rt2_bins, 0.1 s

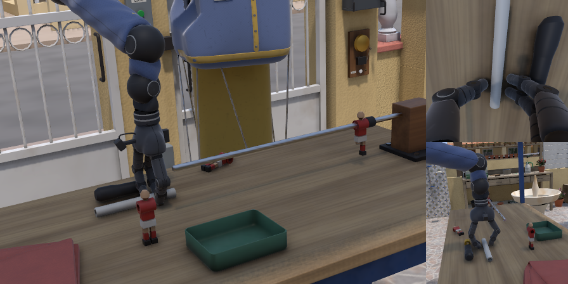R 914 -349 823, -1 -1 -100, -93 -36 1, 36, tips 0 -30 176, 15 29 178, -15 28 178. Camera 2247 -328 1378, -95 9 -31, 12 99 -7

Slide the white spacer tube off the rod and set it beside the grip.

0 127 134 138 128 126 128 158 128 129 128 128 127 128 128 127 128
